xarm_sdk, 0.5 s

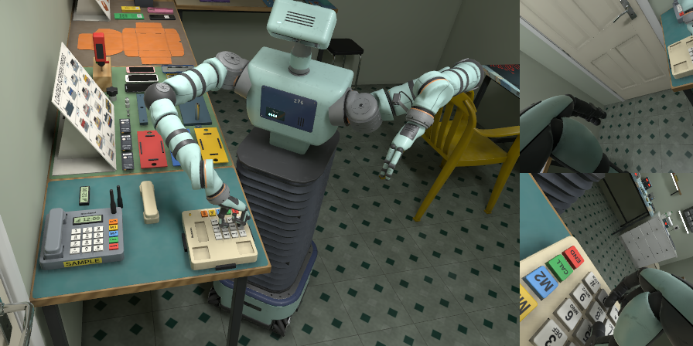R 509 10 38, 21 10 -97, -59 81 -4, 13, tips 14 21 91, 15 56 92, 6 38 53. L 378 361 313, 0 0 -100, -98 19 0, 81, tips 13 10 103, 18 -89 104, 3 -90 105. Base. Camera 1342 328 933, -75 -24 -61, -38 92 11
right.set_servo_cartesian([509.3, 10.4, 37.7, -177.4, 13.1, -143.2])
right.set_gripper_position(137)
right.move_thumb(14.4, 21.2, 91.0)
right.move_index(14.9, 55.7, 91.7)
right.move_middle(5.6, 37.9, 53.1)
left.set_servo_cartesian([377.9, 360.9, 312.6, -179.8, 0.1, -101.2])
left.set_gripper_position(850)
left.move_thumb(12.7, 10.3, 103.3)
left.move_index(17.8, -89.0, 104.3)
left.move_middle(3.4, -89.5, 105.2)
base.move(0.0, 0.0, 0.0)

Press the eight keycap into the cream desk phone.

right.set_servo_cartesian([508.0, 9.0, 44.2, -179.9, 18.9, -142.1])
right.set_gripper_position(28)
right.move_thumb(14.3, 27.5, 91.0)
right.move_index(14.7, 48.3, 91.7)
right.move_middle(5.6, 36.9, 62.1)
left.set_servo_cartesian([377.7, 360.5, 312.8, -179.9, 0.1, -101.2])
base.move(0.2, 0.2, 0.0)
